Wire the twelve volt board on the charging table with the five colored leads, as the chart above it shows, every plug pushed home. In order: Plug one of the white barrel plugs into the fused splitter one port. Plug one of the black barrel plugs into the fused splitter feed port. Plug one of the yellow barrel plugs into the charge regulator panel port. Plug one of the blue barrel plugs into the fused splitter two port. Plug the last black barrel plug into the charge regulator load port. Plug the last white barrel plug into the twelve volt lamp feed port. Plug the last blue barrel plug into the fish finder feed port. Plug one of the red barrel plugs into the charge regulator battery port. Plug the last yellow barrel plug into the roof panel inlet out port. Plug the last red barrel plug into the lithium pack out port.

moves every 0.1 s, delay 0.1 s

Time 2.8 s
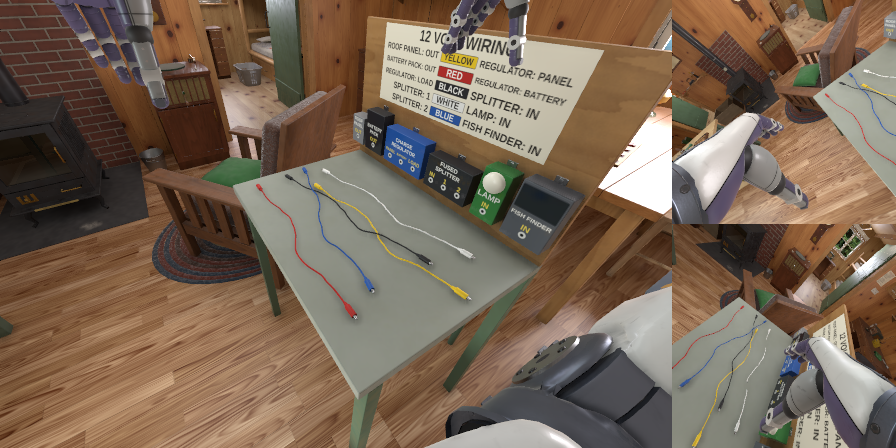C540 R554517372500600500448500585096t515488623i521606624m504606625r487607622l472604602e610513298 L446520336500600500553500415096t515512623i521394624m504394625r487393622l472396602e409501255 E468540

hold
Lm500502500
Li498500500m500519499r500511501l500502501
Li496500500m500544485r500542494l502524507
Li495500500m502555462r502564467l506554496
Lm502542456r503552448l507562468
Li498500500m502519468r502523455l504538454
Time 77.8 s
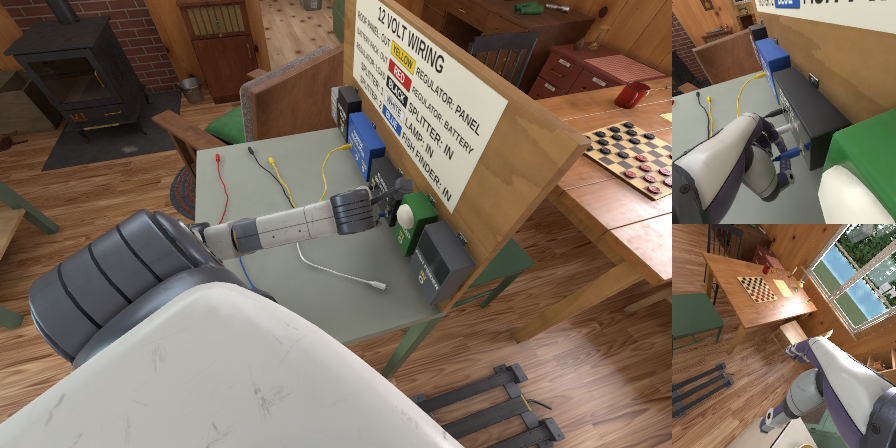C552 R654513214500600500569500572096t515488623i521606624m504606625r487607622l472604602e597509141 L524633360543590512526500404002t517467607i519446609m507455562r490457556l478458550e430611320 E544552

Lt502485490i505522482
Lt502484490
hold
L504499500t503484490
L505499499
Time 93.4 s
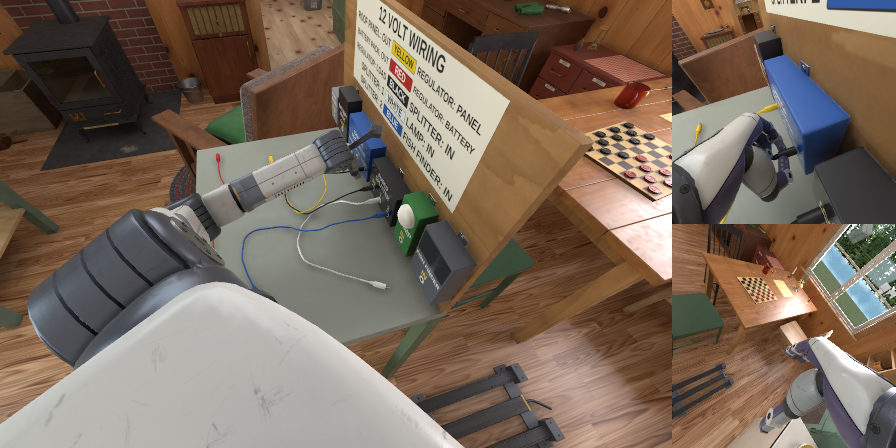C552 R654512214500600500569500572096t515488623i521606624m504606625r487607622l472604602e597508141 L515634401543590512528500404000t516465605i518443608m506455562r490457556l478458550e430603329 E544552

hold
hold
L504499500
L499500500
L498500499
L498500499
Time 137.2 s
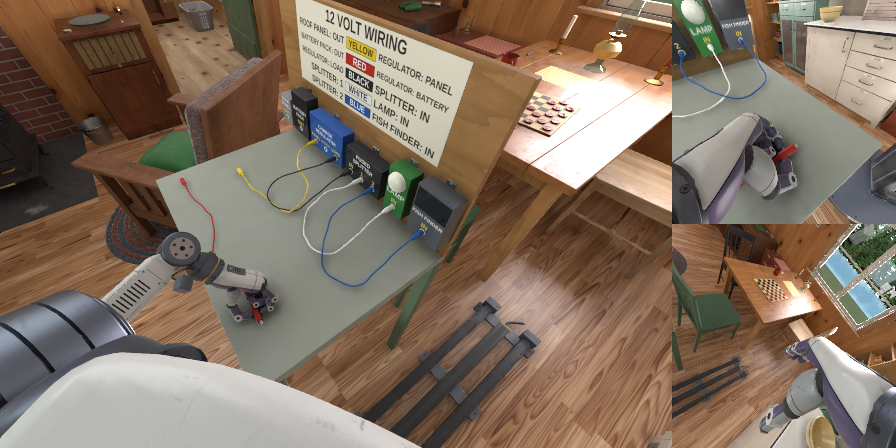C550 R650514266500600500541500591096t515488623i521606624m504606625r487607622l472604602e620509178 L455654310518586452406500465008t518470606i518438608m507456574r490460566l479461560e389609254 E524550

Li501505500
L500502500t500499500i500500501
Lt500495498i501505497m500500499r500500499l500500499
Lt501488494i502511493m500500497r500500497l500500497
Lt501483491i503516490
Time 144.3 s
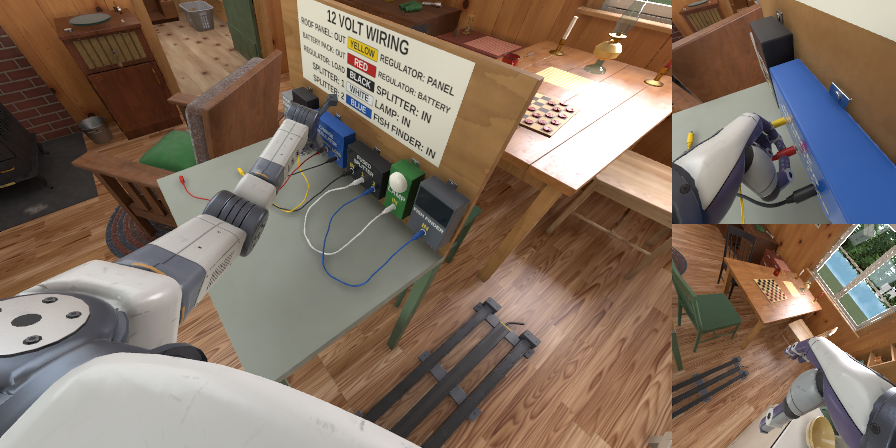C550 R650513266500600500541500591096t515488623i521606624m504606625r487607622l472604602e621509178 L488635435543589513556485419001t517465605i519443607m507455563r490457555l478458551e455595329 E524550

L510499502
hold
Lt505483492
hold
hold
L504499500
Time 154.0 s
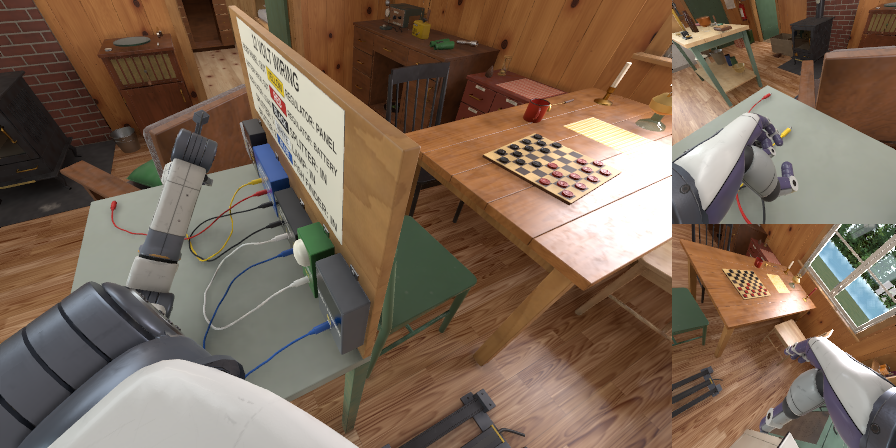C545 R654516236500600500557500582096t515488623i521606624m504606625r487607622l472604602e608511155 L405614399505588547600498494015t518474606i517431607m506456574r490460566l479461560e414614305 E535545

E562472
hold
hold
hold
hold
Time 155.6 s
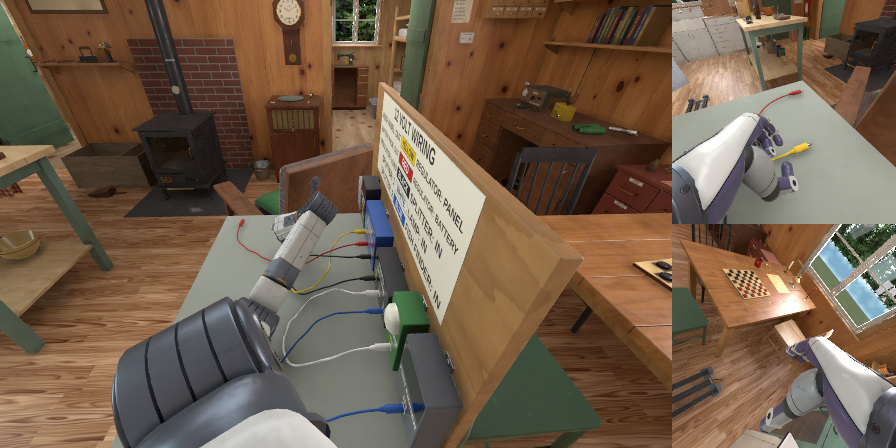C535 R645520173500600500585500553096t515488623i521606624m504606625r487607622l472604602e571515116 L464634428502586551600500497015t518474606i517431607m506456574r490460566l479461560e457619331 E558535

R500500500 Le498498502
hold
hold
hold
L497506508499500500500
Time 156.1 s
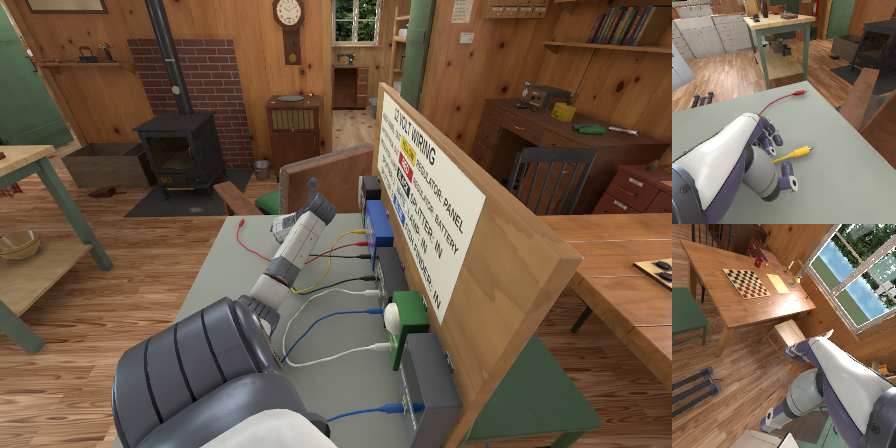C535 R645520173500600500585500553096t515488623i521606624m504606625r487607622l472604602e571515116 L462635429499585552600500502015t518474606i517431607m506456574r490460566l479461560e457619332 E558535

L493512515
L493516517
L495517513
L497516508
L499513503
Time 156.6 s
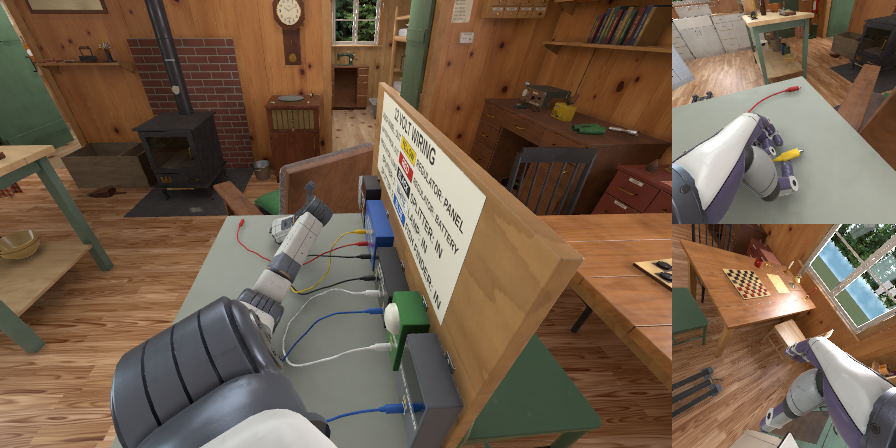C535 R645520173500600500585500553096t515488623i521606624m504606625r487607622l472604602e571515116 L459642436499586551600500502015t518474606i517431607m506456574r490460566l479461560e459617334 E558535

L500508501
hold
L500503500i500501501
Lt500496501i501504501
Li500504501
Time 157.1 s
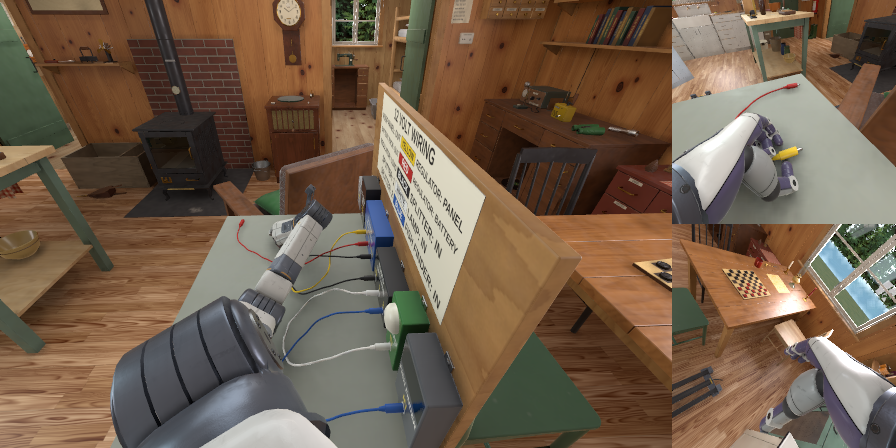C535 R645520173500600500585500553096t515488623i521606624m504606625r487607622l472604602e571515116 L459645437499586551600500502015t518474606i517432607m506456574r490460566l479461560e459617334 E558535

Li500505500
Lt499497500i500505500
Li500505500
Lt499498500i500505500m500500501
L500503500t499498500i500505500
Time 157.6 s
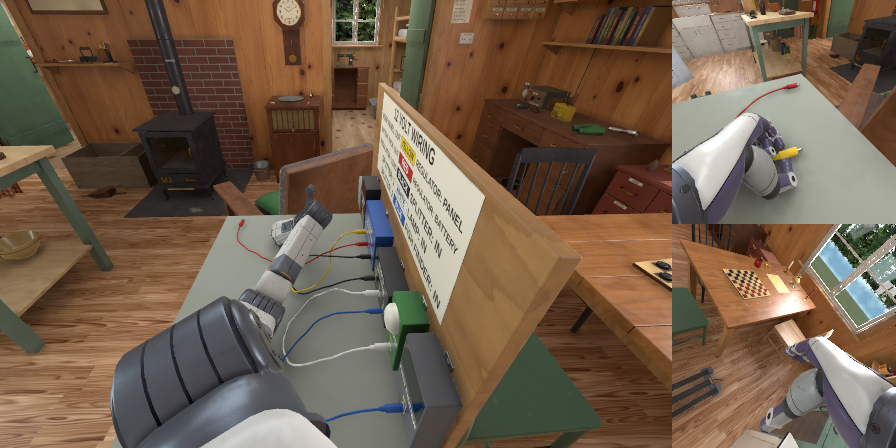C535 R645520173500600500585500553096t515488623i521606624m504606625r487607622l472604602e571515117 L459645437499586551600500502007t518469606i518438608m506457574r490460566l479461560e459617334 E558535

Lt500497500i501505500
Lt500497500i501505500
Lt499500500i500501500
Lt500494497i501506497m500500499r500500499l500500499
Lt501486493i502513492m500500497r500500497l500500497
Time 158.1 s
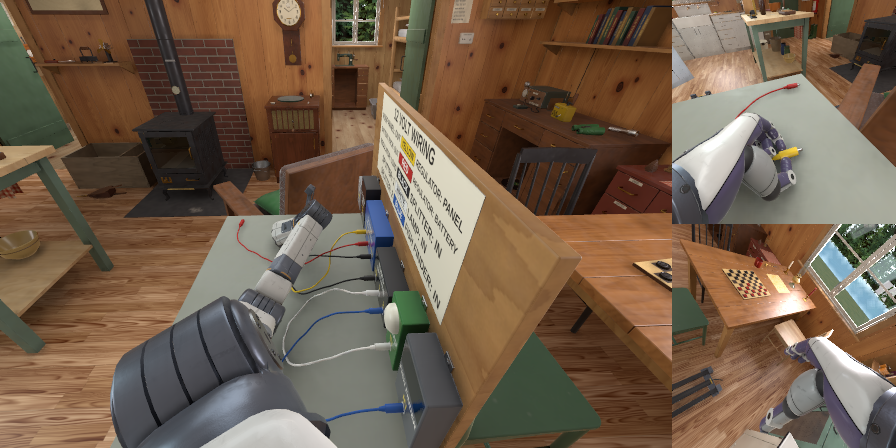C535 R645520173500600500585500553096t515488623i521606624m504606625r487607622l472604602e571515117 L459645437499586551600500502003t518467607i519443608m506457574r490460566l479461560e459617334 E558535

Lt502481490i504517489
Lm500500497r500500497l501500497
Li502517489m500500497r500500497l501499497
Lt502482490m500500497r500500497
Lm500500497r500500497l500500498
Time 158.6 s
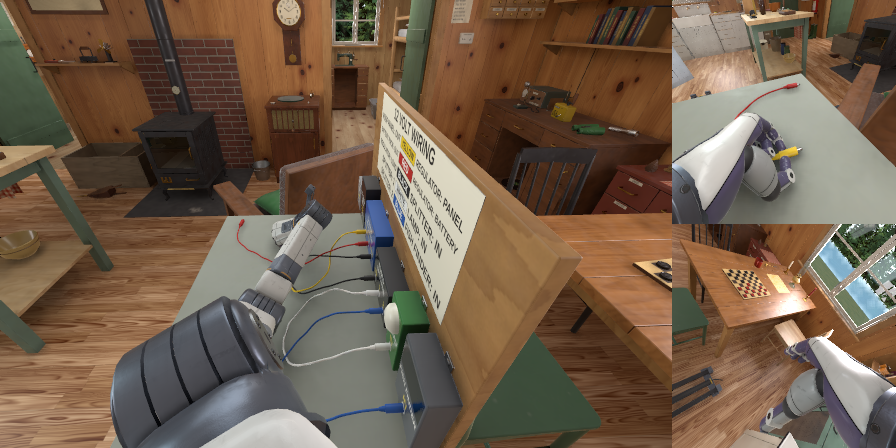C535 R645520173500600500585500553096t515488623i521606624m504606625r487607622l472604602e571515116 L459645437499586551600500502000t518466606i519444607m506457570r491460562l479461555e459617334 E558535

Lm500500497r500500497l500500498
hold
Lm500500497r499499498l500499498
hold
L500502500
L502496501m500499498r500499499l500499499
L503489502499502500500
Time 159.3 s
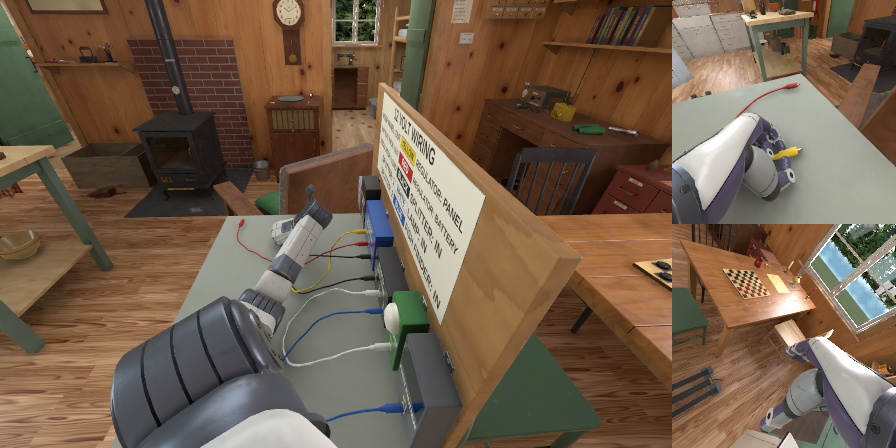C535 R645520173500600500585500553096t515488623i521606624m504606625r487607622l472604602e571515116 L459645437499586551600500502000t518465606i519444607m506457565r490460558l479460552e459617334 E558535

L504481503500507500500t502484491i504515490r500499499l500499499
L505478504500513500500t501489494i502512493m500499499r500499499l500499499
L510477507499520500500t501492496i502508495m500499499e482495500
L515477511498525500500r500499499e482492503
L522479516498528500500t501491495i498509495r500499499e487489506
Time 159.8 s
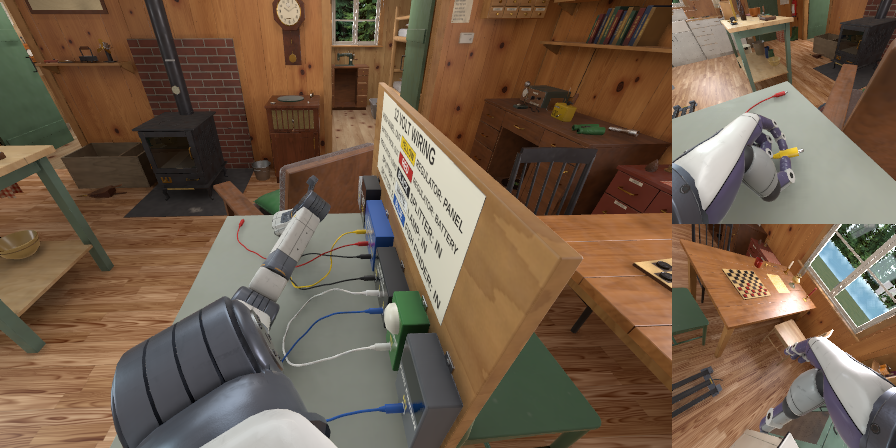C535 R645520173500600500585500553096t515488623i521606624m504606625r487607622l472604602e571515116 L461637438505586550599500489001t518466606i521444608m506455563r490458556l478458551e455615335 E558535

L527483520499528500500t501489494i500511494e493487509
L530485523499528500500t502487493i502512493
L532486524499529501500t502485492i503514492
L533486523499529501500t502484490i503515490
L533487523499529500500t503482489i504517489
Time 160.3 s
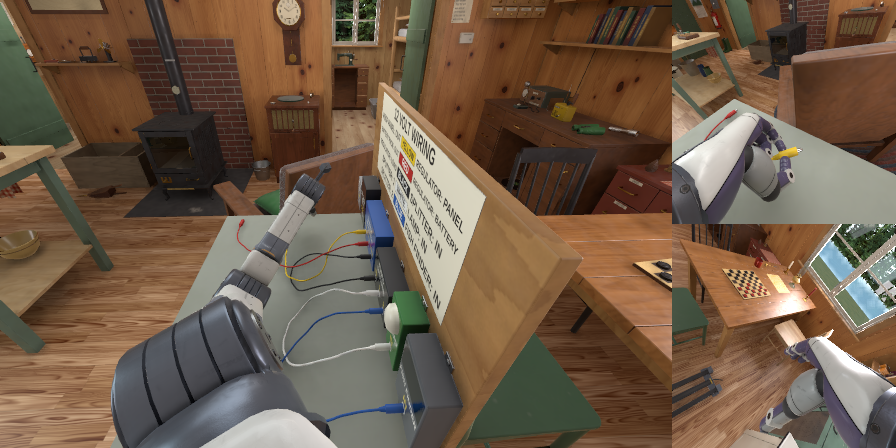C535 R645520173500600500585500553096t515488623i521606624m504606625r487607622l472604602e571515116 L477627449529588537578500438001t518466606i519444608m506455562r490457556l478458550e452608340 E558535

L532487524499528500500
L531488523500528500500
L528492519500525501500
L524498514500522501500
L521504509500520500500
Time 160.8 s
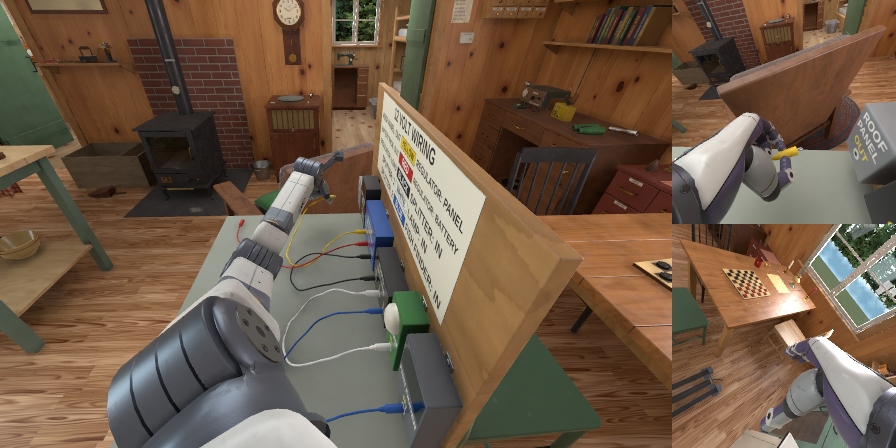C535 R645520173500600500585500553096t515488623i521606624m504606625r487607622l472604602e571515116 L494621459542589517539500408001t518465606i519444608m506455562r490457556l478458550e459596350 E558535

L518508506500518500500
L516511503500515500500
L513510501500513500500t502484491i504515490
L508506500500508501500i503514491
L503502500t501489495i502510494r499499499
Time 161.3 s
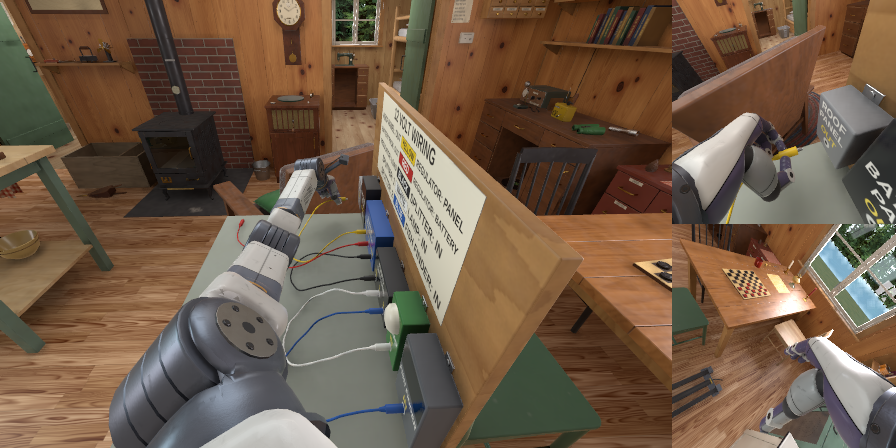C535 R645520173500600500585500553096t515488623i521606624m504606625r487607622l472604602e571515116 L503625462544590503508499400001t518465606i519444608m506455562r490457556l478458550e468589355 E558535

L500501500500500500500t501492496i502508495
Lr500499500
L500500500
hold
hold
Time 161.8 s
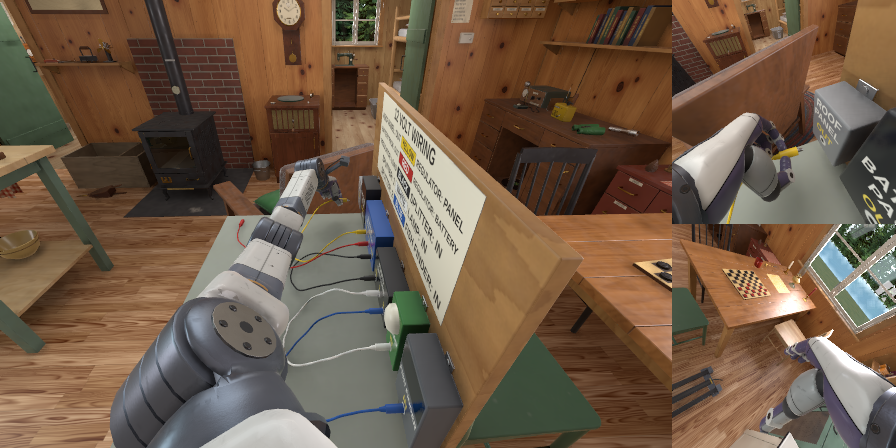C535 R645520173500600500585500553096t515488623i521606624m504606625r487607622l472604602e571515116 L504625462544590502506500400001t518466606i520444608m506455562r490457555l478458550e469588355 E558535

hold
L507500500500499499500
L514500501500498499500
L518500501500497499500
L517500501500498499500
L514500501500499499500
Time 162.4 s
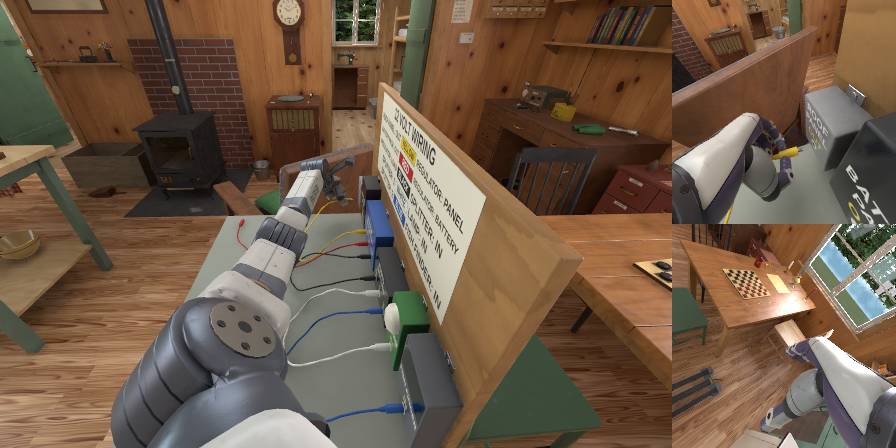C535 R645520173500600500585500553096t515488623i521606624m504606625r487607622l472604602e571515116 L509625462545589503509499400001t518466606i520444608m506455562r490456556l478458550e471588355 E558535

L510499500
L508500500
L508500499t501490495i501510494
L507500499t502488494i502512493
Lt503486492i502514491
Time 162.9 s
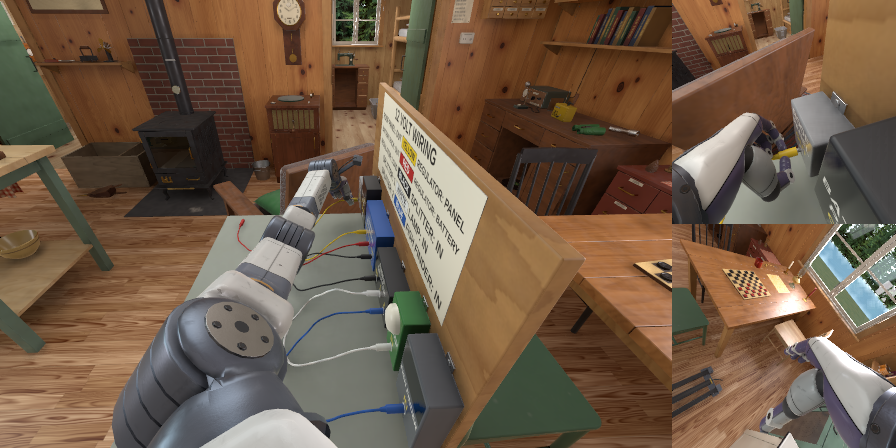C535 R645520173500600500585500553096t515488623i521606624m504606625r487607622l472604602e571515116 L514625462546589504510499400001t517466606i519444608m506455562r490456556l478458550e475587356 E558535

Lt503484491i503515490
Lt504482490i504517489
Lt504480488i504519487
hold
hold
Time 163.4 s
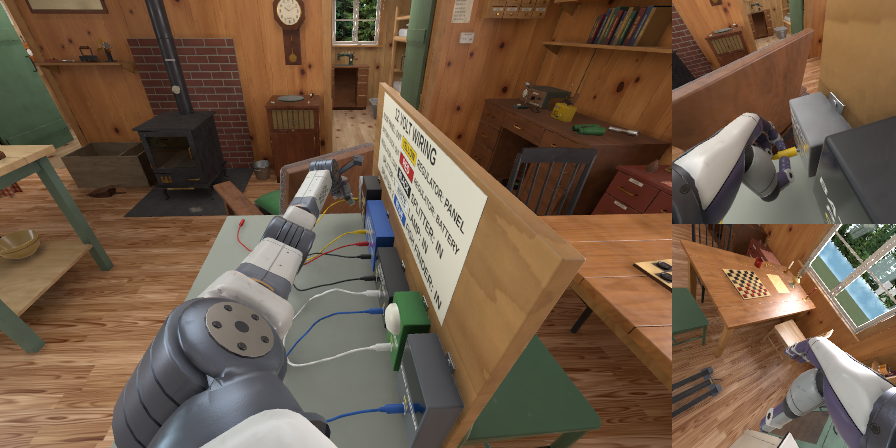C535 R645520173500600500585500553096t515488623i521606624m504606625r487607622l472604602e571515116 L514625462546589504510499400001t517465606i519444608m506455562r490456556l478458550e475587356 E558535

hold
L505501499
L507500499
L509500499
L511500499
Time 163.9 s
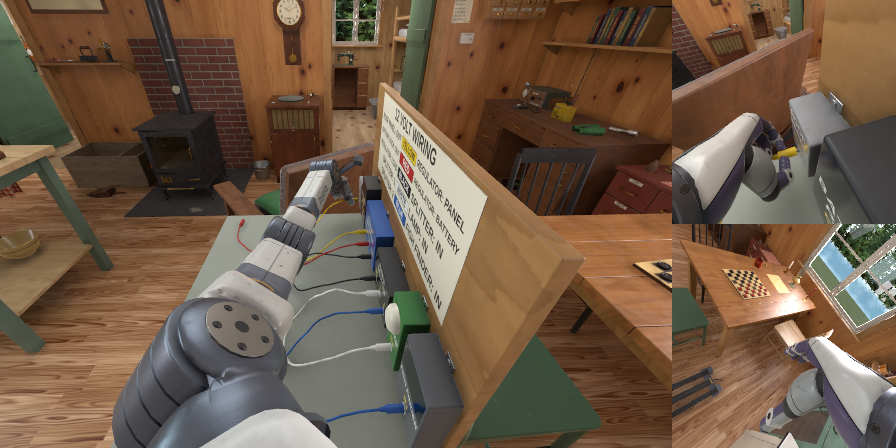C535 R645520173500600500585500553096t515488623i521606624m504606625r487607622l472604602e572515116 L514625462546589504510499400001t517465606i519444608m506455562r490456556l478458550e475587356 E558535

R502501500 L512501498
L512501498
L512501499
hold
hold
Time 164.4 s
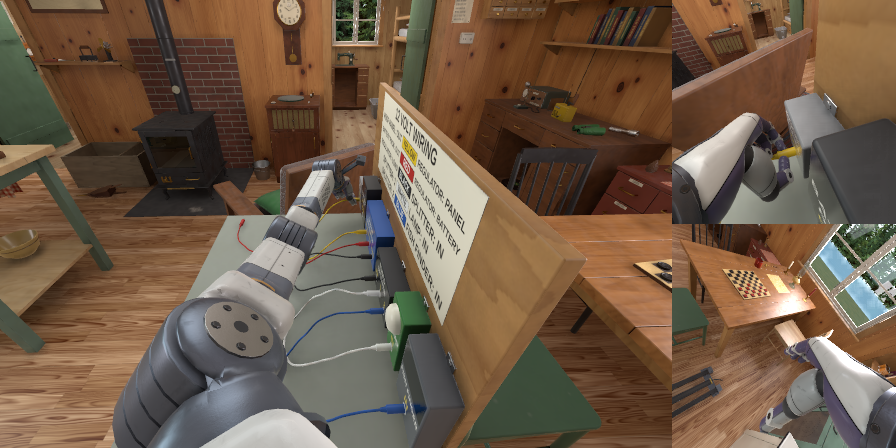C535 R645519173500600500585500553096t515488623i521606624m504606625r487607622l472604602e572515116 L516625462546589504510499401001t516465605i519443608m506455562r490456556l478458550e477587355 E558535

hold
hold
L503500499
L497500499
L495498499
L496496498
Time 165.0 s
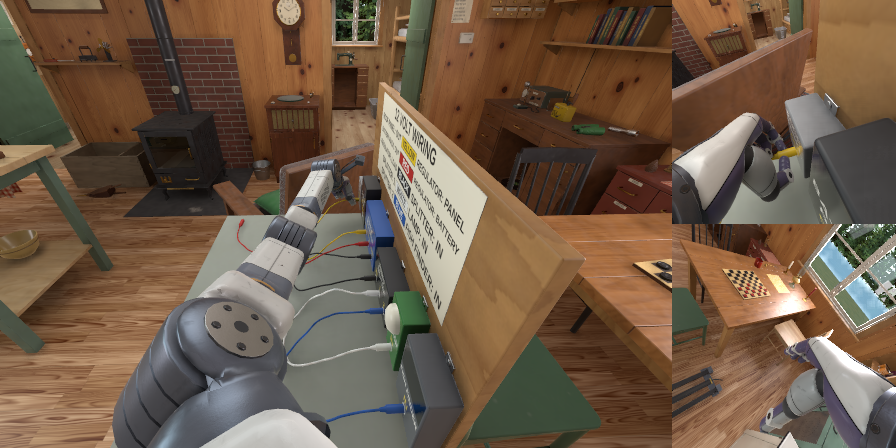C535 R645520173500600500585500553096t515488623i521606624m504606625r487607622l472604602e571515116 L515625462546589504510499400001t517465606i519443608m506455562r490456556l478458550e476587355 E558535

hold
hold
L498498500
L499499500
L500499500
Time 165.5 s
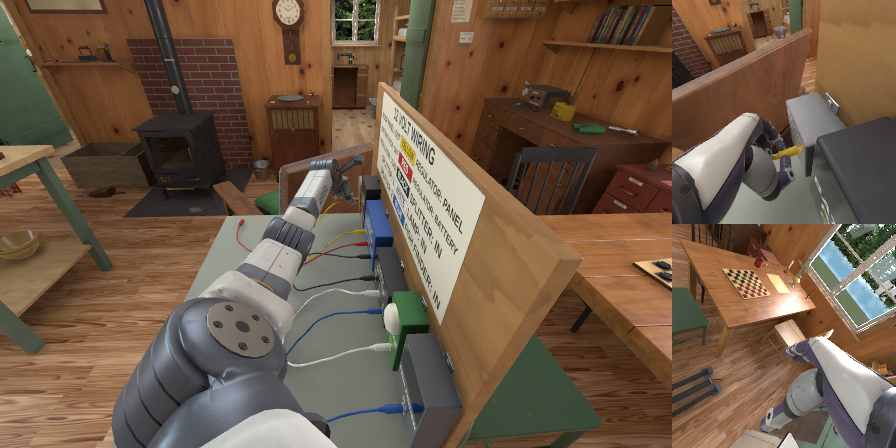C535 R645520173500600500585500553096t515488623i521606624m504606625r487607622l472604602e571515116 L514625462546589503509499400001t519465606i518443608m506455562r490456556l478458550e474588355 E558535

L500499500
L500499500
Lt503485491i504516489
Lt502490494i503512492m500500499r499500499
Lt501492496i502510494
Lt501492496
Lm500500501
hold
Lr500500501
L501499500
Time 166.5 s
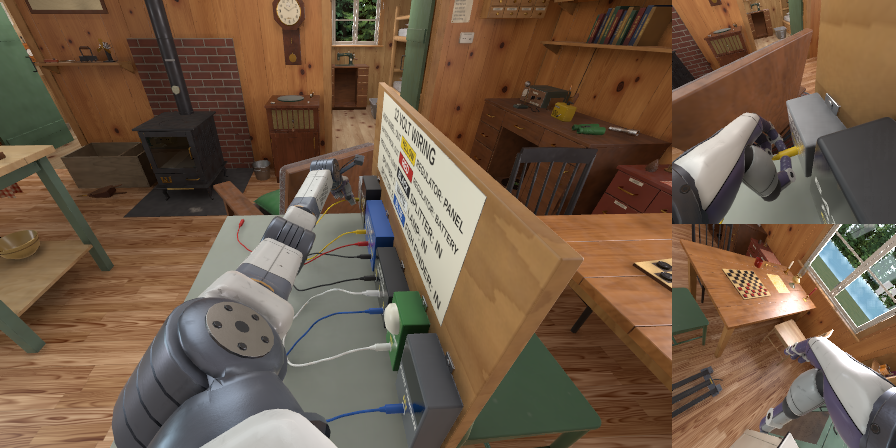C535 R645520173500600500585500553096t515488623i521606624m504606625r487607622l472604602e571515116 L515625462546589504510499400001t519465606i518444608m506455562r489457555l478458550e475588355 E558535

L502499499
L504499499
L506499499t502489495i503512493
L508499499t502487493i503513491
L509499499t503485492i504515490
L510499499t503483491i504517489
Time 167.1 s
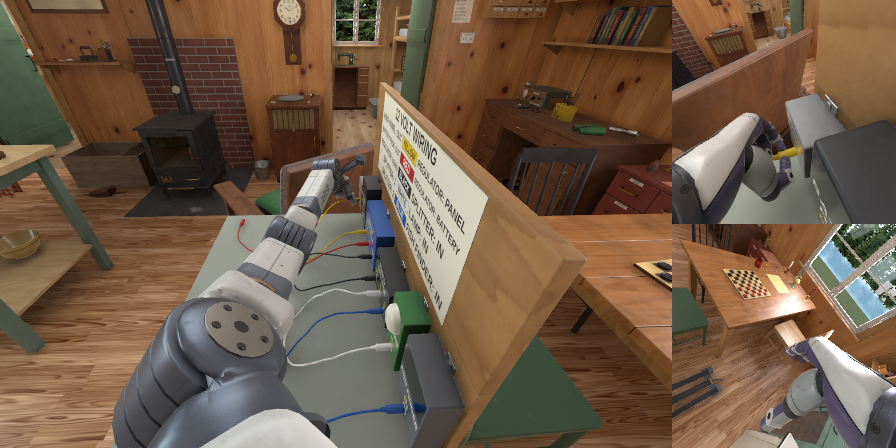C535 R645520173500600500585500553096t515488623i521606624m504606625r487607622l472604602e571515116 L516624462546589504510499400001t518465606i518444608m506455562r490457556l478458550e476587355 E558535

L510500499t504482489i504518487
Lt505481489i505519486
Lt505481489
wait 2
L504500499
L498500500
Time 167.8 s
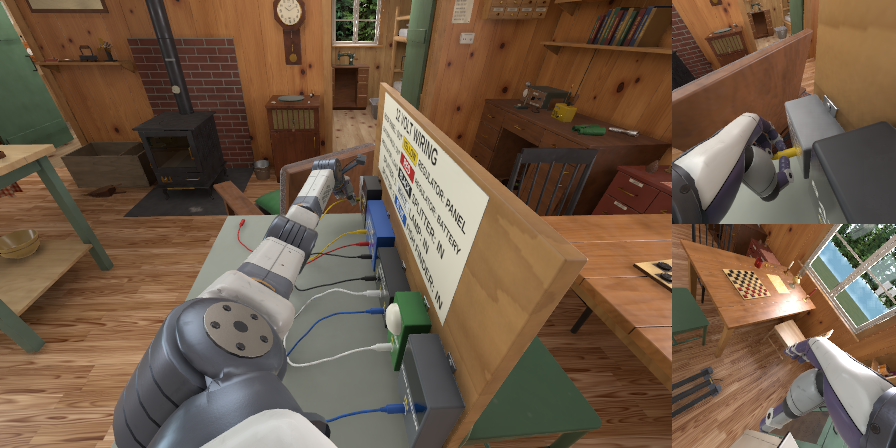C535 R645519173500600500585500553096t515488623i521606624m504606625r487607622l472604602e572515116 L516625462546589504510499401001t517465606i518443608m506455562r490457556l478458550e477587356 E558535

L496500500
L496500500
hold
Lt503483490i504517487
Lt503480489i505519486
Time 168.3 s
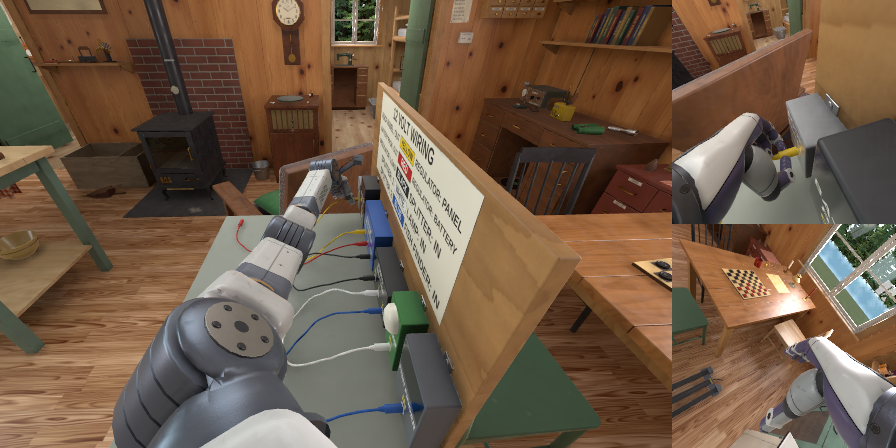C535 R645520173500600500585500553096t515488623i521606624m504606625r487607622l472604602e571515116 L514625462546589504509499400001t519465606i519444608m506455562r490457556l478458550e475587356 E558535

L498499500
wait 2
L499500500t501490495i502510494
L500500500t500500499i500501500
L500500500t500502500i500498500
L501501500t500504500i499496500
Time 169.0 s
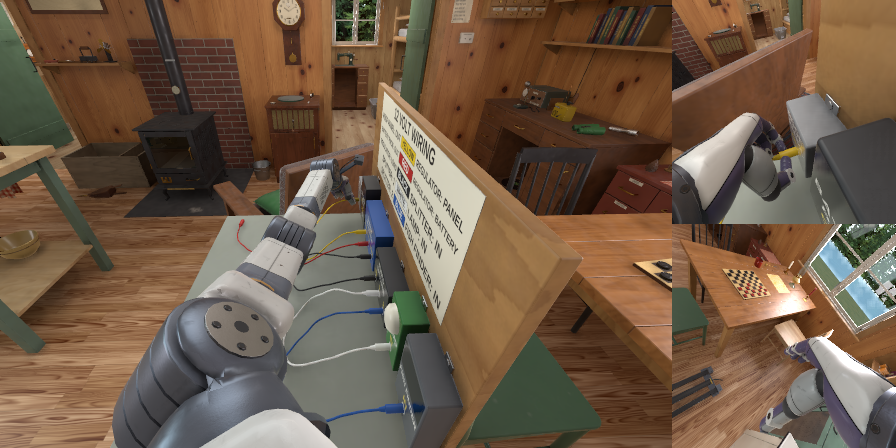C535 R645520173500600500585500553096t515488623i521606624m504606625r487607622l472604602e571515116 L515625462546589504509499400002t519466607i518444608m506455562r490457556l478458550e475587356 E558535

Lt500509501i499489499m500501503r500501502l500501501
Lt499510501i499489499m500502507r500502505l501502505
Lt499503500i499494500m500502507r500501504l500502504
Li500499500m500501507r501503504l501502506
L499498500t499498499i500499500m500500505r501502504
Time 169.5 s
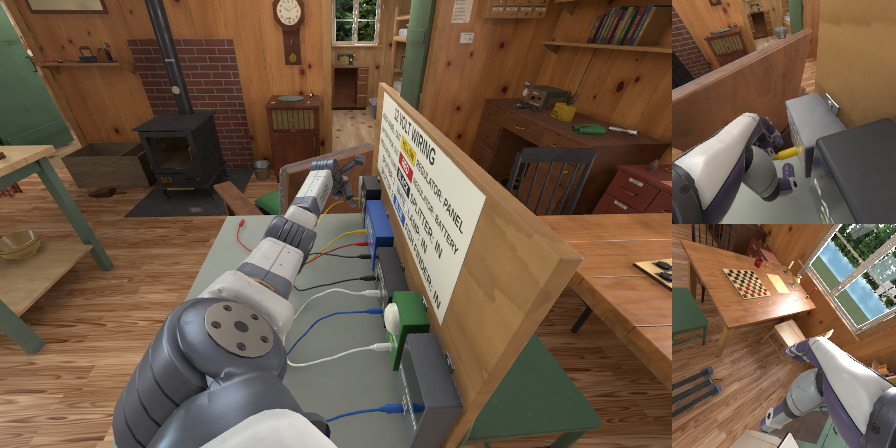C535 R645520173500600500585500553096t515488623i521606624m504606625r487607622l472604602e571515116 L515625462546589504510499400015t518475607i517432608m506457569r490458560l478460555e475587356 E558535

L494491500500499500500i500499500l501501504
L487483499500496500500m500500502r500500502
L477477497500489500500r500500502
L468478495500482499500m500500501
L458487492501479499500
